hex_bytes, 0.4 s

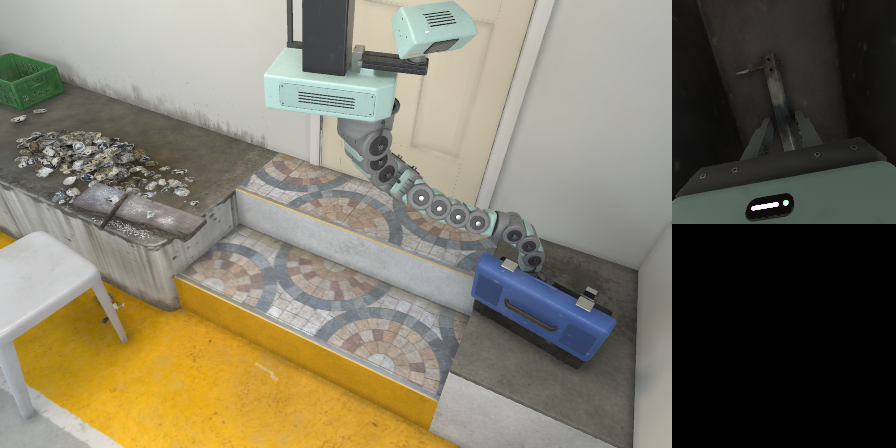R 717 1289 1101, 10 99 -7, -64 1 -77, 39. Base. Camera 1734, 3 64 76, 100 -4 0

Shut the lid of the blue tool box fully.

81F800767800800800A49800800800
